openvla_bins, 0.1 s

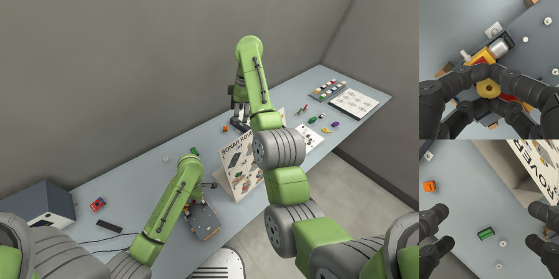R 120 -108 693, 0 62 78, 1 78 -62, 74, tips 18 -45 146, 18 45 147, -18 45 147, -18 -45 147. L -61 246 712, 0 62 79, -7 79 -62, 0, tips 18 5 146, 18 -6 146, -18 -5 145, -18 6 146. Base. Head 0 52. Camera 1596, 0 -62 -79

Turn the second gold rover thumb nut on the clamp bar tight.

128 128 128 128 128 128 150 128 128 128 128 128 128 128 128 128 128 128 128 128 128 128 128 155 162 0 128 128 128 128 128 128 128 128 128 128 128 128 128 128 128 128 128
